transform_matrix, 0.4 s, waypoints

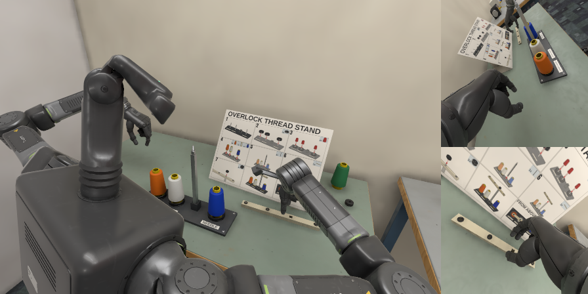R 572 -150 793, 0 0 -100, 96 27 0, 36, tips 15 21 124, 24 72 126, 6 72 125, -10 40 66, -21 39 60. L 405 402 908, 0 0 -100, -50 87 0, 17, tips 15 -25 124, 15 -70 126, 6 -43 74, -9 -40 66, -21 -39 59. Base. Camera -30 -364 1333, 68 56 -47, 64 -77 1
right matrix: -0.272 0.962 -0.002 0.572 0.962 0.272 -0.001 -0.150 -0.001 -0.003 -1.000 0.793; gripper: 0.036; thumb: 0.015 0.021 0.124; index: 0.024 0.072 0.126; middle: 0.006 0.072 0.125; ring: -0.010 0.040 0.066; little: -0.021 0.039 0.060
left matrix: -0.867 -0.498 0.002 0.405 -0.498 0.867 -0.002 0.402 -0.001 -0.003 -1.000 0.908; gripper: 0.017; thumb: 0.015 -0.025 0.124; index: 0.015 -0.070 0.126; middle: 0.006 -0.043 0.074; ring: -0.009 -0.040 0.066; little: -0.021 -0.039 0.059
base: 0.000 0.000 0.000

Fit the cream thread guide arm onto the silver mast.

right matrix: -0.263 0.965 -0.002 0.572 0.965 0.263 -0.001 -0.150 0.000 -0.002 -1.000 0.763; gripper: 0.025; thumb: 0.015 0.026 0.124; index: 0.024 0.066 0.125; middle: 0.006 0.067 0.125
left matrix: -0.866 -0.500 0.000 0.405 -0.500 0.866 -0.004 0.400 0.002 -0.003 -1.000 0.908; thumb: 0.015 -0.024 0.124; index: 0.015 -0.069 0.125; middle: 0.006 -0.044 0.074; ring: -0.010 -0.040 0.065; little: -0.022 -0.039 0.058
